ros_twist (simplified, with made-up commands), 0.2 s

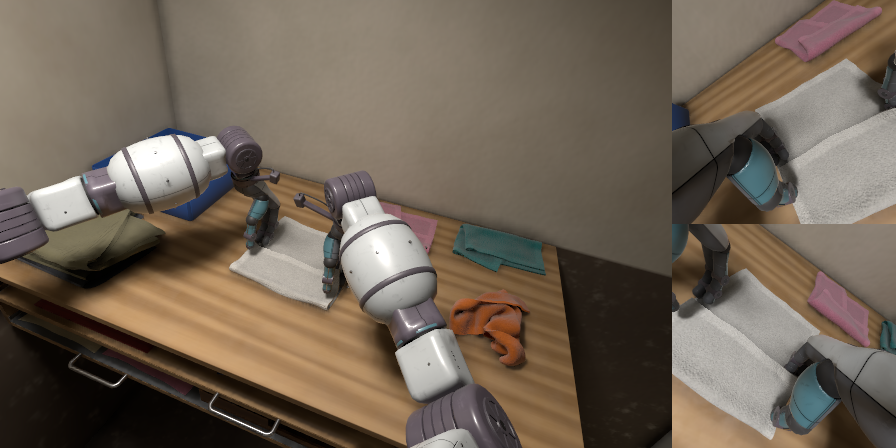R 760 -46 36, -41 0 -91, 91 0 -41, 40, tips 21 28 153, 30 88 154, 6 88 154. L 811 182 40, -41 -1 -91, -91 5 41, 40, tips 22 -28 153, 30 -88 154, 6 -88 154. Base. Camera 118 -246 683, 77 25 -58, 36 -93 9

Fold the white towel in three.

right_twist: {linear: {x: 0.026, y: -0.001, z: 0.000}, angular: {x: 0.03, y: -0.05, z: 0.00}}
right_gripper: {position: 0.040}
right_thumb: {thumb_x: 0.000, thumb_y: 0.000, thumb_z: 0.000}
right_index: {index_x: 0.000, index_y: 0.000, index_z: 0.000}
right_middle: {middle_x: 0.000, middle_y: 0.000, middle_z: 0.000}
left_twist: {linear: {x: 0.025, y: -0.001, z: 0.004}, angular: {x: 0.03, y: -0.05, z: 0.00}}
left_gripper: {position: 0.040}
left_thumb: {thumb_x: 0.000, thumb_y: 0.000, thumb_z: 0.000}
left_index: {index_x: 0.000, index_y: 0.000, index_z: 0.000}
left_middle: {middle_x: 0.000, middle_y: 0.000, middle_z: 0.000}
cmd_vel: {linear: {x: 0.000, y: 0.000}, angular: {z: 0.00}}
